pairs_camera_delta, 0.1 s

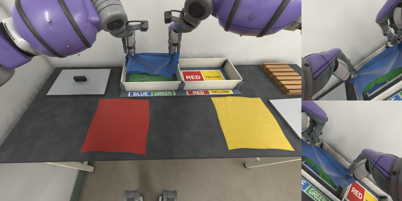R 91 -211 489, 0 58 81, -17 -80 57, 0, tips 16 44 123, 22 51 126, 6 50 125, -13 47 122. L -79 -208 487, 0 48 88, -3 88 -48, 0, tips 17 -36 124, 21 -50 126, 4 -46 125, -13 -47 122. Base. Head 0 54. Camera 470, 0 -58 -81

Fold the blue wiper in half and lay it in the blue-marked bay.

R: position x=+1 y=+7 z=+5 rotation rx=-0.3 ry=-0.2 rz=-0.2 thumb thumb_x=+4 thumb_y=+32 thumb_z=-18 index index_x=-4 index_y=-24 index_z=-12 middle middle_x=-1 middle_y=-9 middle_z=-5 ring ring_x=+0 ring_y=+0 ring_z=+0 | L: position x=+0 y=+5 z=+5 rotation rx=+1.0 ry=+0.7 rz=+0.1 thumb thumb_x=+3 thumb_y=-36 thumb_z=-18 index index_x=-3 index_y=+24 index_z=-12 middle middle_x=+1 middle_y=+10 middle_z=-6 ring ring_x=+0 ring_y=+0 ring_z=+0 | base forward=+0 left=+0 turn_left=+0.0
